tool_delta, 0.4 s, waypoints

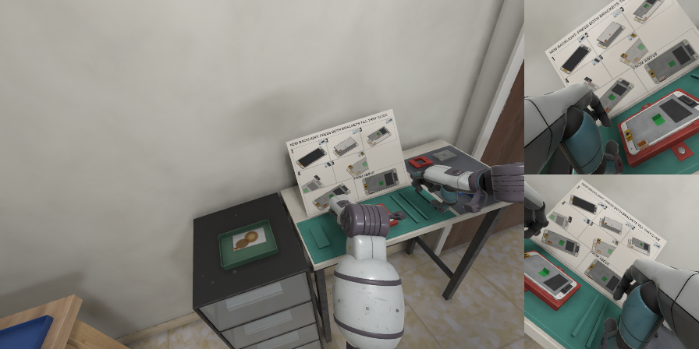R 399 642 555, -8 96 25, -34 -27 90, 22, tips 24 29 133, 25 88 135, 8 54 92. L 128 674 522, -3 98 18, 23 18 -96, 15, tips 24 -34 133, 26 -83 135, 9 -54 90. Camera 729, -13 61 78, 98 21 0

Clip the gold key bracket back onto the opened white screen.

R500500500500500500499t500500500i500500500m500500500 L459514474528499512501t500501501i500500500m500500503
